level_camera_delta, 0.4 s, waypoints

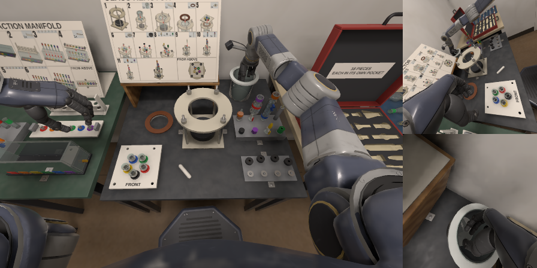R 197 511 625, -4 95 -32, 15 32 94, 15, tips 15 32 124, 24 62 125, 6 62 125, -10 40 66, -22 39 59. L -320 324 236, 1 100 0, -86 1 -51, 35, tips 15 -22 124, 21 -72 125, 4 -72 125, -12 -73 122, -28 -75 109. Base. Camera 569, 0 84 54, 100 0 0

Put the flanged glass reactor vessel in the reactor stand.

R499510498500500500542t500475500i500525500m500525500r500500500l501499501 L500500500500500500501t500500500i500500500m500501499r500500500l500500500
